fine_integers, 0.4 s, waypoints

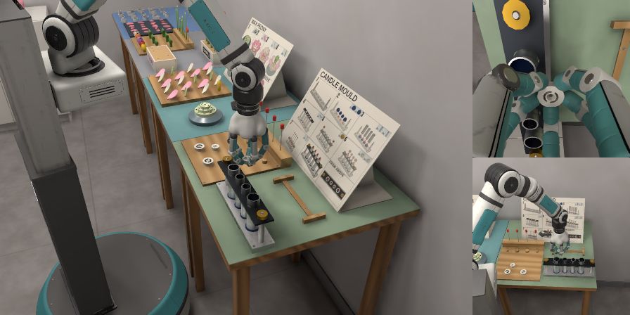R 367 -431 145, 0 0 -100, 39 -92 0, 22, tips 0 -19 146, 17 -5 146, 12 15 146, -11 15 146, -19 -6 146. Camera -178 -1219 799, 45 69 -56, 84 -54 0
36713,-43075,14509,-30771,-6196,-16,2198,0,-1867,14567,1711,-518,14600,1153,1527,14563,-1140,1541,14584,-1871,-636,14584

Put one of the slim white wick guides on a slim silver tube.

32148,-49449,14400,-28962,-12082,48,708,0,-1213,14247,627,-225,14075,508,772,14102,-504,676,14040,-867,-163,14073
